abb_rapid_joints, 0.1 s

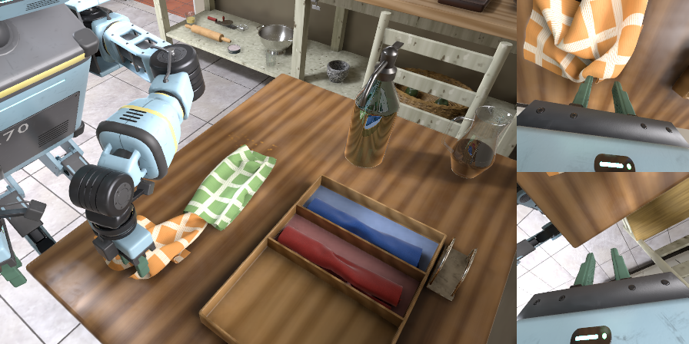R joints 130 56 -90 131 95 -92 4, 401 -222 841, 0 -1 -100, 95 -31 1, 30. L joints 128 -2 -96 71 -85 86 -17, 536 -74 806, 0 0 -100, 100 0 0, 37. Torso joints 283. Base. Camera 962 -244 1446, -43 56 -71, 80 60 0
T_ROB_R: MoveAbsJ [130.0,55.8,-89.7,131.3,95.0,-92.0,3.9], vmax, fine, tool0;
T_ROB_R: g_MoveTo 29.7;
T_ROB_L: MoveAbsJ [128.1,-2.3,-95.7,70.5,-84.9,85.7,-17.4], vmax, fine, tool0;
T_ROB_L: g_MoveTo 36.5;
Set_torso [283.2];
Set_base [0.0,0.0,0.0];

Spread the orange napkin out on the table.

T_ROB_L: MoveAbsJ [127.8,-2.7,-95.9,70.0,-85.1,85.5,-17.6], vmax, fine, tool0;
